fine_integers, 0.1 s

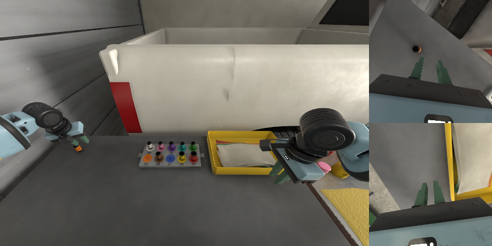R 393 -296 128, -1 0 -100, 100 0 -1, 15. L 587 483 78, 29 11 -95, 36 -93 0, 32. Base. Head 0 40. Camera 201 0 515, 77 0 -64, 0 -100 0
39279,-29580,12799,-22134,-22163,43,1546,58681,48348,7751,-29999,-5532,-4724,3184,0,0,0,-15,6974

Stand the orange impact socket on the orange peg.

39275,-29547,12835,-22135,-22166,46,1546,59193,52133,7151,-29809,-6172,-4694,3184,-4,4,1,-31,6973
